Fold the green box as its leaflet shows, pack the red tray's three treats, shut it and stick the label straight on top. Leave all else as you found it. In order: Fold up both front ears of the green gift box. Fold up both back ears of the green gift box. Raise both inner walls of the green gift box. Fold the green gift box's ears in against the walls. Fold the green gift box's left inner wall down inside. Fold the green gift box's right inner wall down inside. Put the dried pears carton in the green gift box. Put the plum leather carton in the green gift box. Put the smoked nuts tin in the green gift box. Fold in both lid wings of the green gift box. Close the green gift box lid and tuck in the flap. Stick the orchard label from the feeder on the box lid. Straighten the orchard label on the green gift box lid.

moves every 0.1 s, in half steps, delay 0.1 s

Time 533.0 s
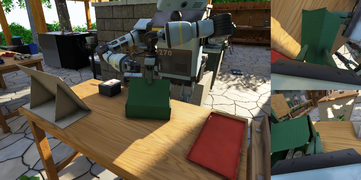C525 R491598458486532406401498514002e440564555 L519582450500600501516499599052e595514442

L498528488516500499500
L498522488512500498494
L498518490508500498500
R502498500498498500512 L498514494506500498500
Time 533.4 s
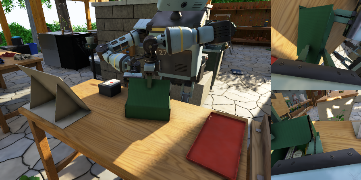C525 R490598458485533407401498515002e440563554 L519586448502599512516487598045e594521441

hold
hold
hold
R502502502498500500500
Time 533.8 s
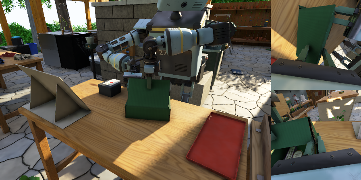C525 R490598458485533407401498515013e439563555 L519587448502599515516485598045e593522441

R502510510492498500500
R503518520486498501500
R503526532482498503500 L500506496
R499526536480498503500
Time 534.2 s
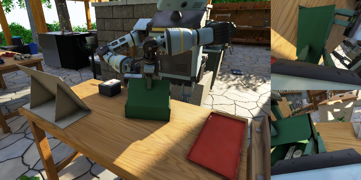C525 R491600461486525404401498514014e440566558 L519587448502599515516485598045e593522441

R477516529486500501500
R457500514 L500508498498500500500
R450466502e477458531 L502514504490500502500
R454438494500498504516e475446523 L504520510480500503500e502482502
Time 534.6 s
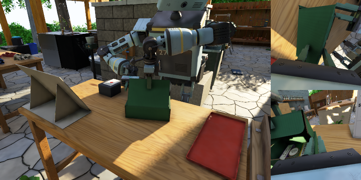C525 R485601466486517403401498514014e439568567 L519587448502599514516486598045e594522441

R466444493503496522500e481454513 L505526516470500505500e498472506
R478468495506494542500e490468502 L505532520464500505500e492472510
R486484495506494554500e494478496 L505536520464500505500e483476513
R488488496506494558500e496482494 L505536518464500505500
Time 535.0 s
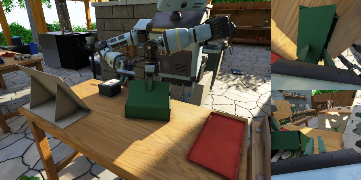C525 R479591465486517402403476510016e435559570 L519592453499600491516509598045e593517442

R486490495506494558500e494480494 L505536514466502505500
R486490495506492558500 L505536514468502505500
R486490495506492558500 L504530510472500505500
R486490495508494558500 L504526508476500503500
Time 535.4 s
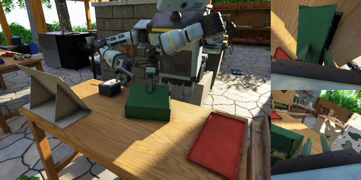C525 R476589464484515402422437503030e434555569 L520599456494594466515534593046e587514446

R486490495508494558500 L502524504480500503500
R486490495506492558500e496476496 L502520506486500501518
R486490495506492558500 L503514516500502500500
R486488495506494558500 L505508524514502499525
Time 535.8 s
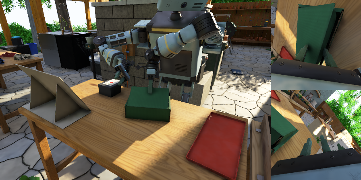C525 R473586463484512402457410496030e433551568 L520603458493589454514546587059e581514450

R486490495506494558500 L505508526520500497500
R486490495506494554500 L503510522518500497500
R492494498505496534500 L503516518518500497500e506514492
L502520512520500497500e508518490
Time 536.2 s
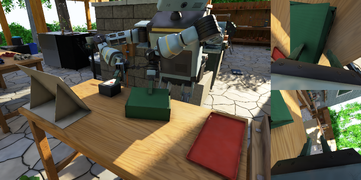C525 R470584462483510402496401490030e433547568 L521605463494594466515535592078e583516448

L502522508518500497500e506524490
R500502500e500496496 L502524506516500497500e506522490
L500524504512500496500
L500520502508500498500
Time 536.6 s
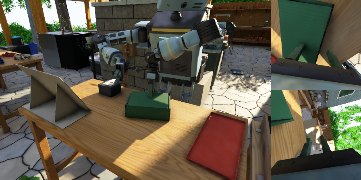C525 R470584462483511402498401490030e433546568 L521610464496597477516523596078e584520446

L500516502
L500512500
hold
L500500500500500500482
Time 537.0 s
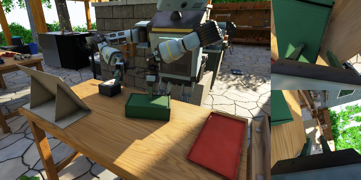C525 R470584462483511402498401490030e433546568 L522612464496598479516521596078e584523446

L500480500
L500458502
L500448500
L500454500
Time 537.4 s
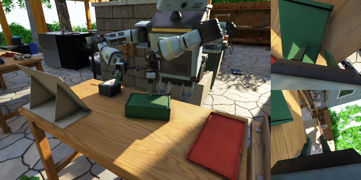C525 R470584462484511402498401490030e433546568 L521606464496598479516521596060e585520446

L500474500
L500490498
hold
hold
